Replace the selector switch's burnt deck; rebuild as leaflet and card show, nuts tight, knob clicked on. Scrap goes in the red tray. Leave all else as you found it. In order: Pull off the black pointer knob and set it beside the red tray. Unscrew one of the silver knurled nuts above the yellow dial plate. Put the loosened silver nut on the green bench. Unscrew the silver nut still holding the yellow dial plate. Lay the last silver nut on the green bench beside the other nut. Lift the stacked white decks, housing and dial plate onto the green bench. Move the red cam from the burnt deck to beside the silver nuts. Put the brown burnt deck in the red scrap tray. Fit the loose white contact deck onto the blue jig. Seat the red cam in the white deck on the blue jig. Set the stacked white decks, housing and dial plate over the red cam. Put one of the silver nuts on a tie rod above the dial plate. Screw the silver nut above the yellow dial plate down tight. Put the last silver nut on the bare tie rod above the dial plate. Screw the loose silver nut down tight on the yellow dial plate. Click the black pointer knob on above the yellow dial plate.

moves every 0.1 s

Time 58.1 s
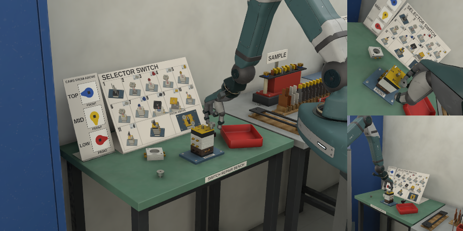C521 R532656645500600500441500580026t515519624i515578626m506543574e573522597

R496500506i500497499
Ri500497500
hold
hold
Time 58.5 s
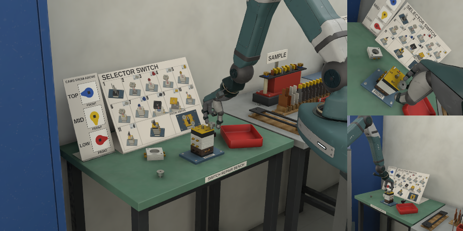C521 R532657646500600500441500581025t515519624i515575626m506543574e572523597

R500500491500499500500
R500500482500497500500
R502500480
R505500483500498500500
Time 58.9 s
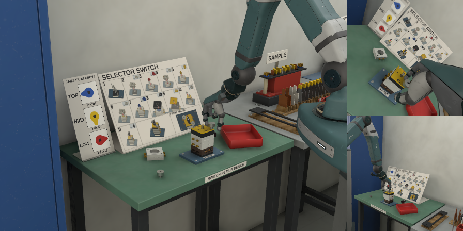C521 R532656640500600500438500579027t515519624i515580626m506543574e572521595

R509500488500500500500i500494499
R512500492i500492499
R514500499500503500500
R516500506500504500500i499494499
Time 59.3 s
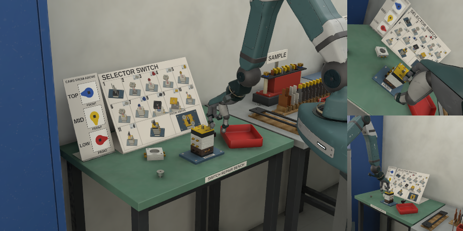C521 R536656637500600500439500580023t515519624i516571625m506543574e573520594

R513500513500505500500
R508500517499504500500
R501500519500503500500i498504501
R496500518i498506501
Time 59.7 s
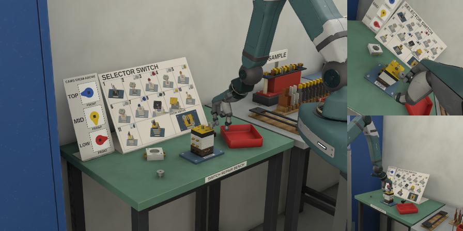C521 R539656643500600500443500582021t515519624i515567624m506543574e575521596

R492501512500500500500i498509501
R489501505500499500500i499509501
R489500498500498500500
R489499493500497500500i501501500
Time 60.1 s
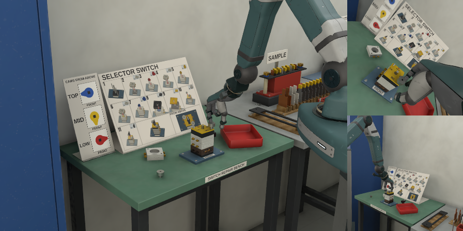C521 R534656644500600500442500581026t515519624i514578625m506543574e573522597

R490500489500496500500
R493500488500497500500i501496500
R498500486500498500500i501494500
R503500485i501493500
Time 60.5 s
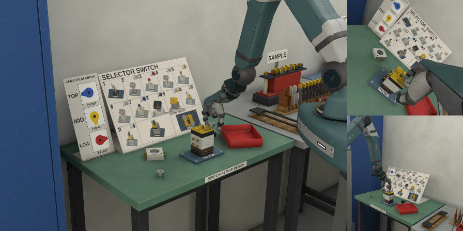C521 R532656640500600500438499579027t515519624i514580626m506543574e572521595

R508500488i501491500
R513500491i501491499
R518500495499503500500i500492499
R521500500499505500500
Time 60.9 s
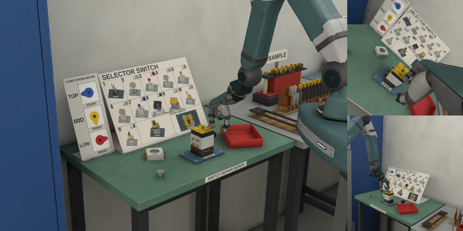C521 R537656636500600500440500580023t515519624i516571625m506543574e573520594

R516500511500505500500i499501500
R509500520500504500500i499503500
R499500523500503499500i499504500
R493499521i500502500
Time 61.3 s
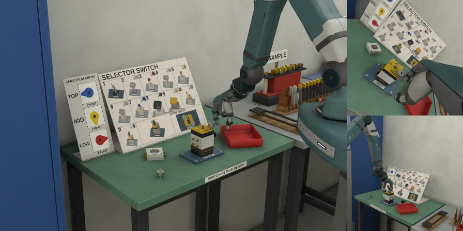C521 R540656644500600500445500583024t515519624i515574625m506543574e576521596

R489499514500500500500
R488500507500499500500
R485501501501497500500
R483501497501496500500
